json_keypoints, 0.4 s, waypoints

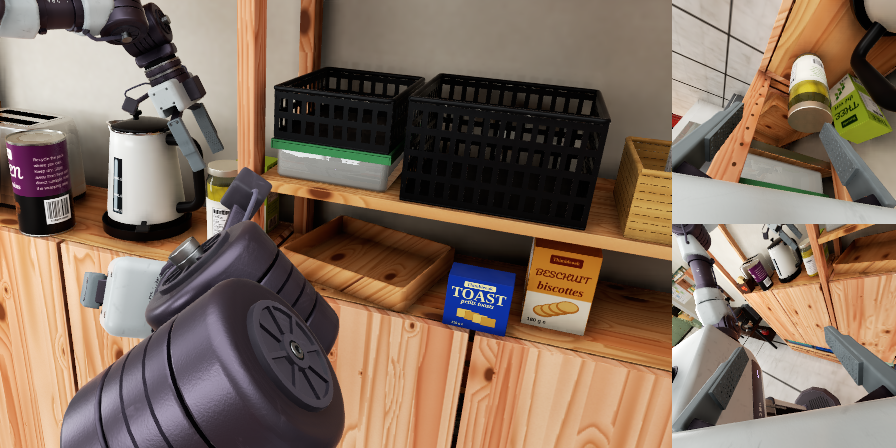R 306 -53 267, 1 90 -43, 96 -13 -26, 104. L 500 532 207, 38 -23 -90, 53 85 0, 104. Camera 220 -511 526, 43 82 -38, 90 -44 6
{"right": {"points": [305.7, -161.8, 318.8, 246.9, -45.5, 283.2, 365.8, -61.3, 251.5]}, "left": {"points": [454.5, 560.3, 314.2, 532.8, 584.8, 206.9, 467.2, 479.5, 206.7]}}

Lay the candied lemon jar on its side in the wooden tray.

{"right": {"points": [305.3, -162.2, 318.8, 246.6, -45.9, 283.2, 365.5, -61.7, 251.7]}, "left": {"points": [454.1, 562.3, 312.5, 520.8, 608.9, 204.8, 490.5, 488.7, 205.3]}}
